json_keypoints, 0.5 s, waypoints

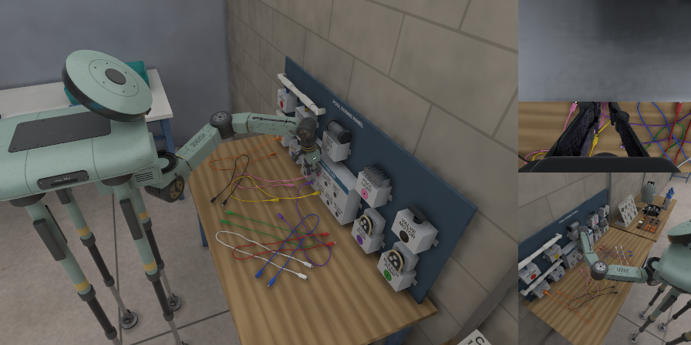R 850 -19 146, 21 0 -98, 0 -100 0, 12. Base. Camera 225 -991 1072, 28 72 -63, 93 -36 0
{"arm": {"points": [824.5, -18.9, 263.7, 849.7, -2.4, 146.4, 849.6, -34.9, 146.3]}, "base": [0.0, 0.0, 0.000]}

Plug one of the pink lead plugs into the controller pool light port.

{"arm": {"points": [822.7, -17.7, 263.7, 847.9, 6.9, 146.3, 847.7, -42.8, 146.3]}, "base": [-0.7, 0.4, 0.000]}
